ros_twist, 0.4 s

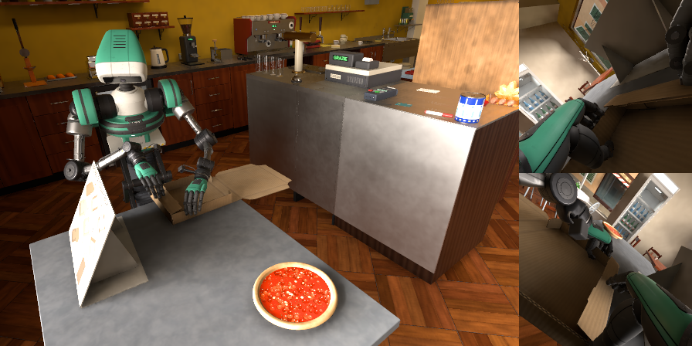R 520 -17 831, 21 5 -98, 95 20 22, 96, tips 20 -18 121, 22 107 123, 4 109 125, -13 107 121, -28 104 102. L 700 78 802, 38 -29 -88, -70 53 -47, 33, tips 12 -31 122, 19 -82 125, 4 -76 125, -13 -71 122, -28 -73 109. Base. Camera 1814 -182 1532, -79 41 -46, 47 88 -3

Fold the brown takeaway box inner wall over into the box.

right_twist: {linear: {x: 0.000, y: 0.000, z: 0.000}, angular: {x: 0.00, y: 0.00, z: 0.00}}
right_gripper: {position: 0.096}
right_thumb: {thumb_x: -0.010, thumb_y: 0.006, thumb_z: 0.000}
right_index: {index_x: 0.000, index_y: 0.000, index_z: 0.000}
right_middle: {middle_x: -0.001, middle_y: -0.005, middle_z: 0.001}
right_ring: {ring_x: 0.000, ring_y: 0.000, ring_z: 0.000}
right_little: {little_x: 0.000, little_y: 0.000, little_z: 0.000}
left_twist: {linear: {x: 0.000, y: 0.000, z: 0.000}, angular: {x: 0.00, y: 0.00, z: 0.00}}
left_gripper: {position: 0.045}
left_thumb: {thumb_x: 0.000, thumb_y: 0.000, thumb_z: 0.000}
left_index: {index_x: 0.000, index_y: 0.000, index_z: 0.000}
left_middle: {middle_x: 0.000, middle_y: 0.000, middle_z: 0.000}
left_ring: {ring_x: 0.000, ring_y: 0.000, ring_z: 0.000}
left_little: {little_x: 0.000, little_y: 0.000, little_z: 0.000}
cmd_vel: {linear: {x: 0.000, y: 0.000}, angular: {z: 0.000}}
